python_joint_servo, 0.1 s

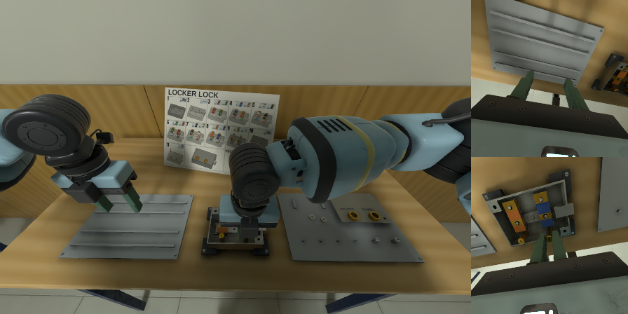R joints 130 19 -100 117 97 -80 98, 380 -25 61, 0 0 -100, -1 -100 0, 13. L joints 126 60 -85 125 100 -97 66, 411 261 126, 0 0 -100, 0 -100 0, 60. Torso joints 382. Base. Head 0 40. Camera 208 0 444, 77 0 -64, 0 -100 0
right.servo_j([2.265, 0.324, -1.738, 2.045, 1.687, -1.394, 1.707])
right.gripper.move(0.013)
left.servo_j([2.205, 1.049, -1.484, 2.179, 1.742, -1.697, 1.144])
left.gripper.move(0.060)
torso.move(0.382)
base.move(0.000, 0.000, 0.000)
head.move(0.001, 0.699)

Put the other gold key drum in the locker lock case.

right.servo_j([2.259, 0.323, -1.751, 2.045, 1.674, -1.383, 1.709])
right.gripper.move(0.008)
left.servo_j([2.203, 1.049, -1.486, 2.178, 1.740, -1.695, 1.143])
